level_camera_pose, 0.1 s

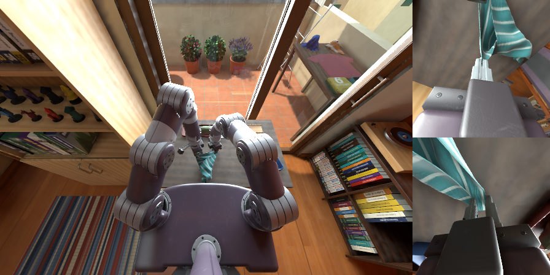R 61 881 450, 3 100 -6, -44 6 90, 20. L -61 768 371, 0 100 0, 41 0 -91, 2. Base. Head 0 57. Camera 895, 0 84 54, 100 0 0
R515720362503600494456506590020 L485692343500600500541500409002 B500500500 E500500

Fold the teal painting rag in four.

R516721361503600493456508589017 L485692343500600500541500409003 E499500
